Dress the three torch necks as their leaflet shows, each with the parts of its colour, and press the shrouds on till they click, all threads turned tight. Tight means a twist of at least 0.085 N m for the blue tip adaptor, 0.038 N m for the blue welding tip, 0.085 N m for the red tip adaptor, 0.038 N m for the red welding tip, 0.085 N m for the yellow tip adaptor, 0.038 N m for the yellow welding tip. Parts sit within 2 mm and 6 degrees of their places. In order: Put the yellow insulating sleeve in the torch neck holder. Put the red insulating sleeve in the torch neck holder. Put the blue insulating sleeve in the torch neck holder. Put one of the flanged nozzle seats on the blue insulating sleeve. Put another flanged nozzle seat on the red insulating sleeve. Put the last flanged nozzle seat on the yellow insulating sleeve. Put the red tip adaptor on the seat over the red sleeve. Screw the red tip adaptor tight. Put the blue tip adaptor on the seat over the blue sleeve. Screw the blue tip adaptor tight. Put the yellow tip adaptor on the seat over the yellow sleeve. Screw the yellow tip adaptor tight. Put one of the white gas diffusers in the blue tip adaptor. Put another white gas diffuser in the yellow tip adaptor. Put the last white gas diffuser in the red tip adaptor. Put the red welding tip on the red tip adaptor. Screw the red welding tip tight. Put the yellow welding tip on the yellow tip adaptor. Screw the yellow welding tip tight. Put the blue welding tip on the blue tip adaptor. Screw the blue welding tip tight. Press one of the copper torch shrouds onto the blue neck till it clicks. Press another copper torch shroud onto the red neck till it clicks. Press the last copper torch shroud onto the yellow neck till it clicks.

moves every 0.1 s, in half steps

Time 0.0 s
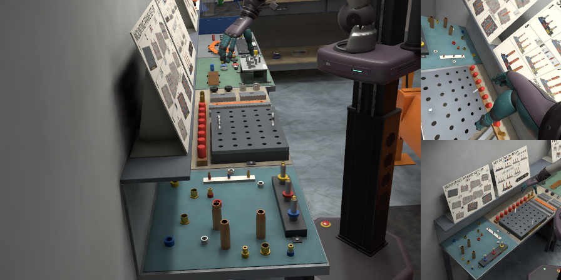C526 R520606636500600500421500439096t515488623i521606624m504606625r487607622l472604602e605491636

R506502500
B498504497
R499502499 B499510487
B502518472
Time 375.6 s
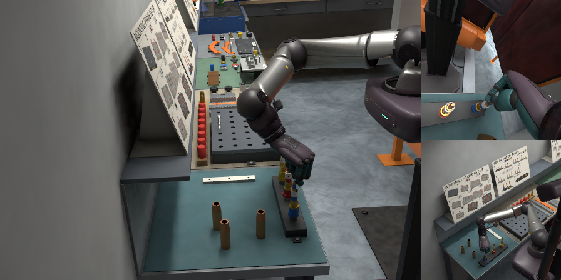C526 R548648490504600498588496452000t509553618i518543622m506545562r490543556l478541551e559591582

R499500499501590499500
R499500499501584499500
R497500500501580499500
R497500497503576500500
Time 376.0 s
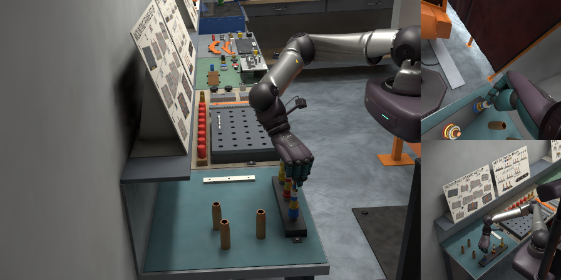C526 R549648489505600498548496413000t509554618i518543622m506545562r490543556l478541551e567589591

R499500499501570501500e527416535
R497500500501548501500e504374513
Re486350488
Re478354468
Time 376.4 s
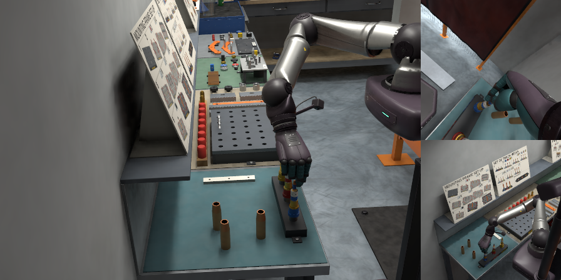C526 R549648488505600498519497402000t509553618i518543622m506545562r490543556l478541551e569572594

Re478364454
Re480372444
Re483382439
Re485394432
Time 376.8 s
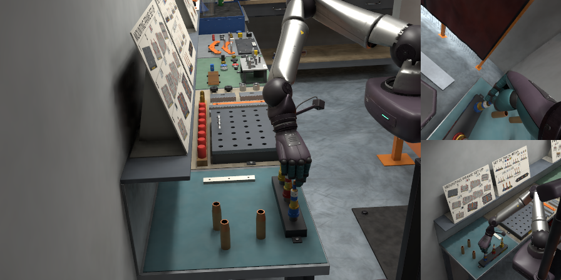C526 R549648488505600498518497402000t509553618i518542622m506545562r490543556l478541551e565551586

Re489406433
hold
hold
hold
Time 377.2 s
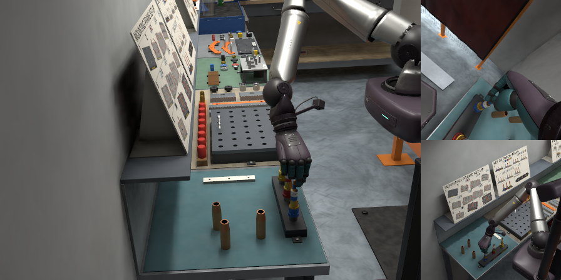C526 R549648488505600498518497402000t509553618i518542622m506545562r490543556l478541551e563539577

hold
R501500501500500500500
Rt507500501i501496498m500499502r500500501
Rt506493504i499504501m500498504r500500503l501498502
Rt505486505i498513503m500497508r500498508l501498506
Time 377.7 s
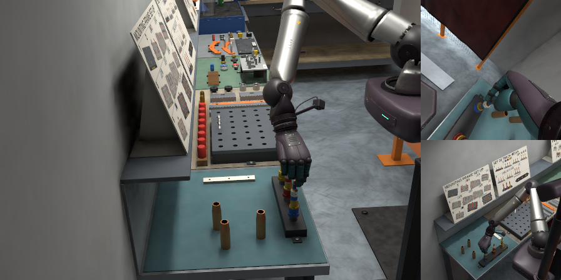C526 R549648488505600498518497402000t509553619i519543622m506544563r490543557l479541552e563539577

Rt505484506i497515504m500499510r500498508l500499505
R500500503r500498506l500499503
Rt505485506r500499503l500500502
hold
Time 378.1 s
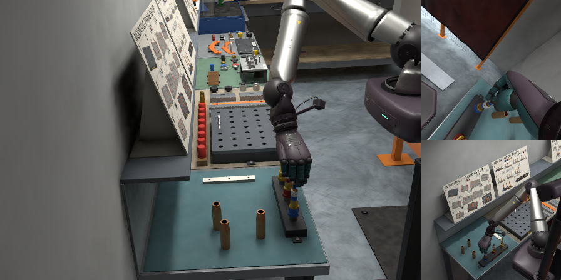C526 R549648488505600498518497402000t509552619i518546622m506543573r490540565l479539558e563539577

Rm500500502l500500502
Rt505485505l500500502
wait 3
R498500504500494503500
R497500506499476501500
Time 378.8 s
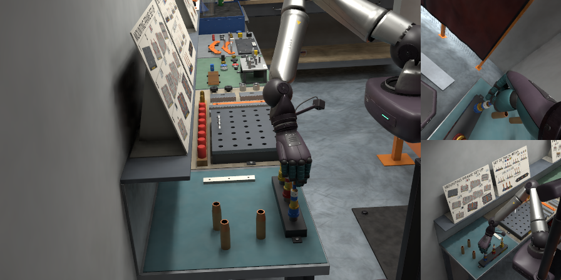C526 R549648488505600498519497402000t509551618i518546622m506543574r490540566l478539560e563539577

R494500508499456501500
R491500511497442503500
R503500500500514500500
hold
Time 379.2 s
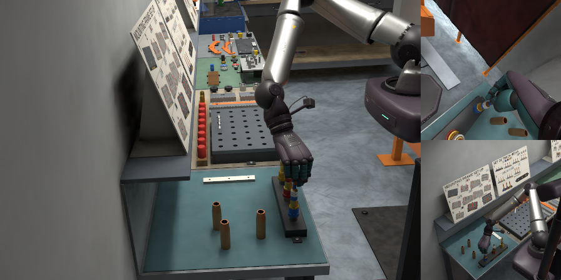C526 R549648488505600498538496407000t509551618i518546622m506543574r490540566l478539560e561543577

hold
R501500501501510501500
R500500503
Rt504477505i497521503
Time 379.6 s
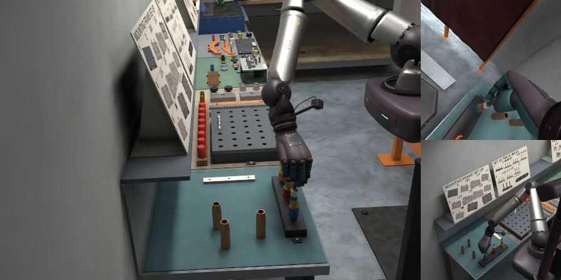C526 R549648488505600498522497403000t508550619i518546622m506543574r490540566l478539560e563540577

R500500503500504500500t504476505
R500500503500508500500i497521504
R498500504500510500500t504479506
R503500503500510500500t503491502e505502509
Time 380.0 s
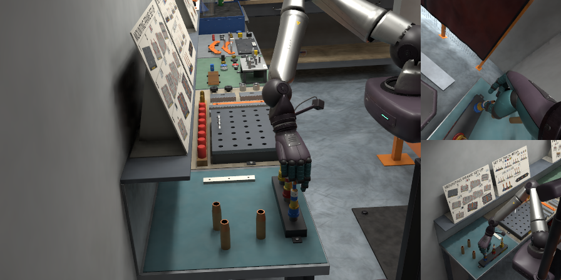C526 R549648488505600498519497402011t513529624i515566625m506543575r490540566l478539560e563540577

R503498500500510500500t503497501e505502509
R503498500500510500500t502500500e505502509
R503498500500510500500e504500504
R503500500500510500500e504498504
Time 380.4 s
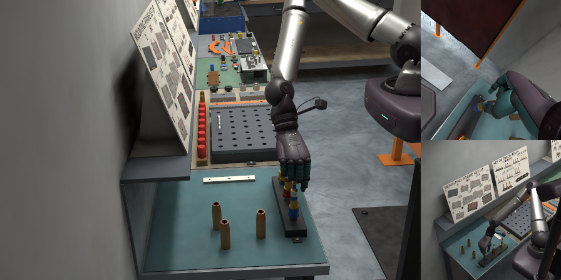C526 R549648488505600498512497401014t515526624i515567626m506543575r490540566l478539560e564540578

R503500500500510500500e503498503
Re503498503
hold
hold
hold
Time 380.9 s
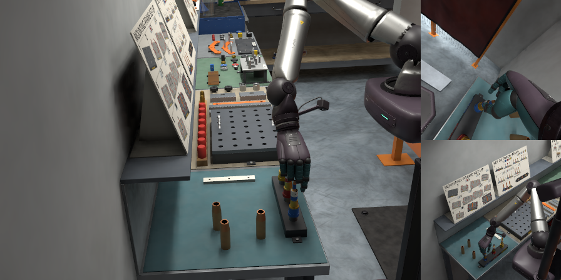C526 R549648488505600497508497400014t515526624i515567626m506543575r490540566l478539560e565539579

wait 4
R501500501500492500500
R498500504499474501500
R496500504499456501500
R493500507499444501500
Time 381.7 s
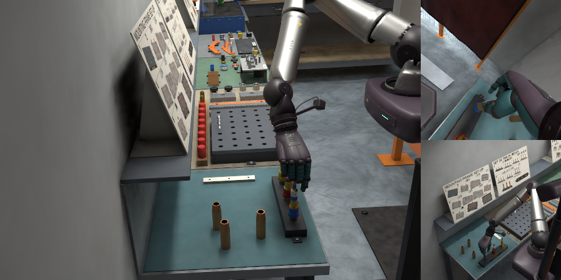C526 R548648488505600498520497402014t515526624i515567626m506543575r490540566l478539560e564543580

R493498504499438501500
R493500504499432501500
R494498503497430500500
R496500501497428500500
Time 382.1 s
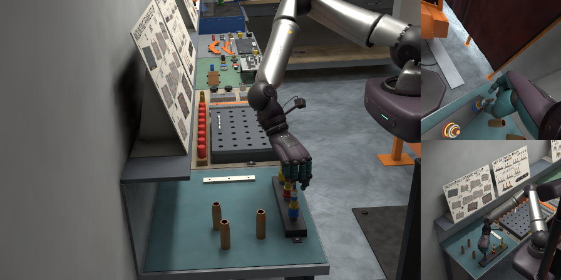C526 R547648489505600498555496416014t515526624i515567626m506543575r490540566l478539560e559550578

R497500500496428501500
R499500501497426503500
R499500501497426503500
R500498503499426501500
